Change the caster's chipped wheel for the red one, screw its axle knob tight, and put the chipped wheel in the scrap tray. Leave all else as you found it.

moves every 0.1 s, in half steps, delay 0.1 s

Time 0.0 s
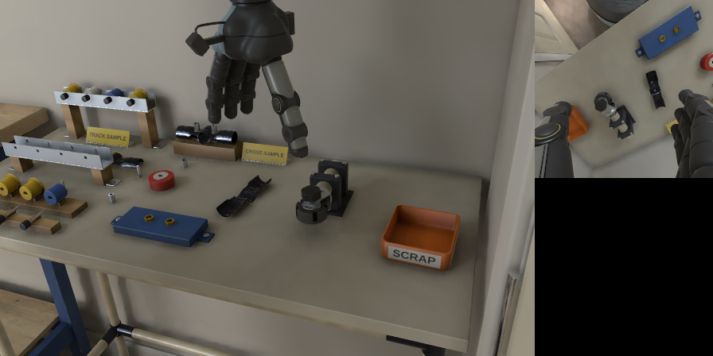C529 R497578433499600500445500583152t500408676i530590678m500590678r470590678e435439365

hold
Ri500503499r500503499
Ri500513494r500513494
Ri500520490r500520490
Ri500527483r500527483
Ri500521485r500521485
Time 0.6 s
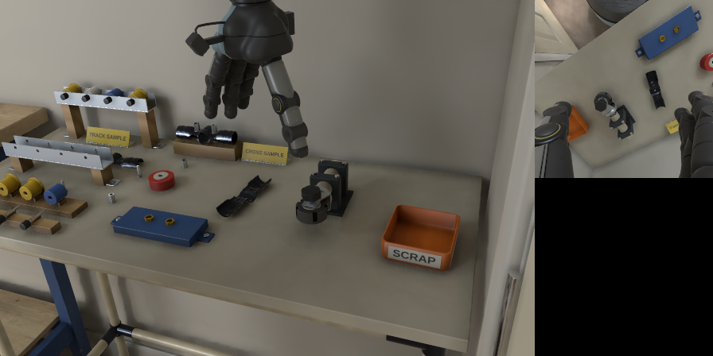C529 R497578433499600500445500583152t500408676i530606671m500590678r470606671e435439365

Ri500514489r500514489
Ri500507494r500507494
hold
hold
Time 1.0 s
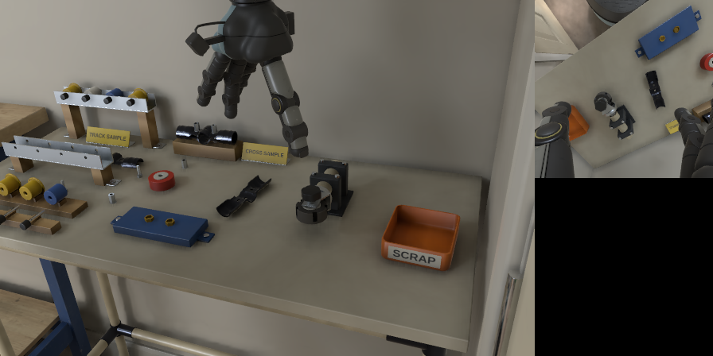C529 R497578433499600500445500583152t500407676i530624658m500590678r470624658e434439365

R502502498500516500500t500504500m500497500
R504504499500538500500t500507500m500493500
R507506497500564500500t500510500m500490500
R509508497500582500500t500510499m500490499
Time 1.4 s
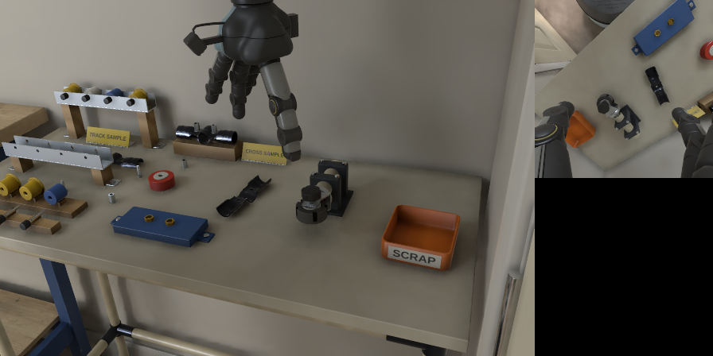C529 R498579433499600500460500592148t500413676i530625657m500584679r470625657e434439366

R509510496500594500500t500509499m500490499
R509510496500596500500t500508500m500490500
R509510494500596498500t500507500m500490500
R511510494500596498500t500506500m500489500
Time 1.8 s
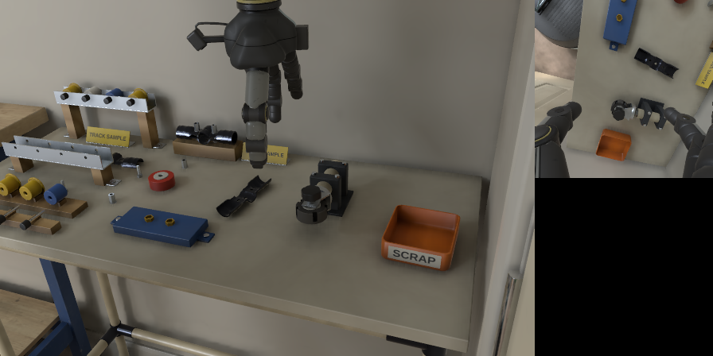C529 R500581432499600500526500597124t500424676i530625657m500571678r470625657e433440371

R511510496500596500500t500507500m500489500
R511510496500596500500t500507500m500489500
R511510496500596498500t500508499m500489500
R511508496500598498500t500509499m500489500
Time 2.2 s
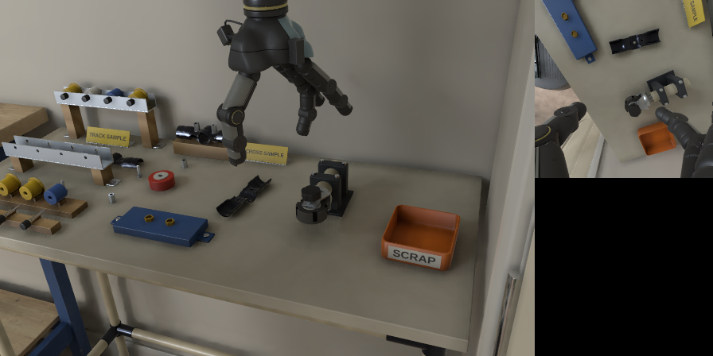C529 R502583431500600500582500558103t500431676i530625657m500558678r470625657e431441376

R511510494500598500500t500509500m500489500
R511510494500598500500t500509500m500489500
R513510496500598498500t500509500m500488500
R513510496500600498500t500509500m500488500
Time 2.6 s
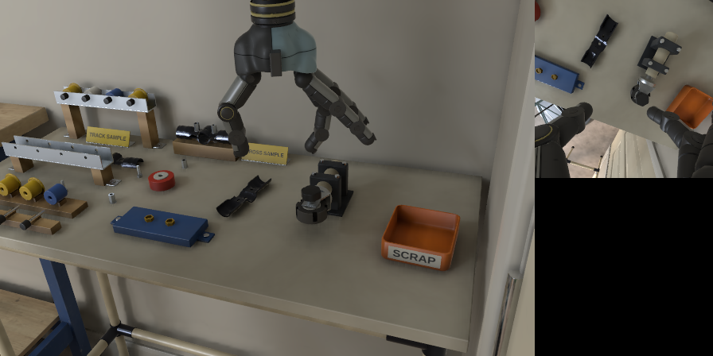C529 R504585430500600500600500491080t500441676i530625657m500544678r470625657e429442382

R513510494500600500500t500509500m500490500
R513510494500600500500t500510500m500495500
R513510494500602498500t500511500m500497500
R513512494500602498500t500512500
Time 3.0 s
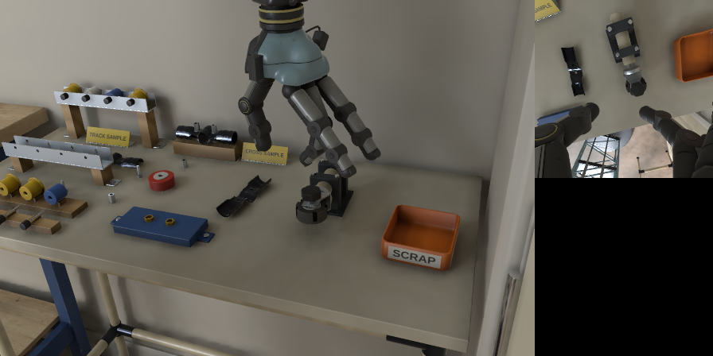C529 R507587429500600500568500427059t500452676i530625657m500534678r470625657e427444388

R513512494500602500500t500512500
R513510494500602500500t500506499i500498502m500489498r500498502
R513510494500602500500t500501500i500501500m500499500r500501500
R513510494500604498500t500502500m500502500
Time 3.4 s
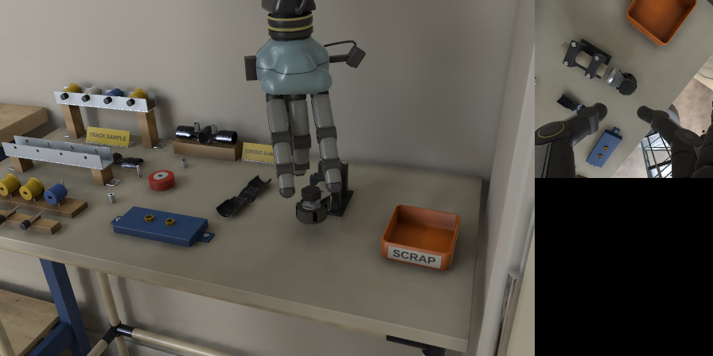C529 R510589428500600500501500400042t500463676i530624657m500528677r470624657e425448396

R516512493500606498500t500503500m500505501
R516512493500604500500i500499500r500499500
R515510495500594500500
R513508494500580500500i500502498r500502498
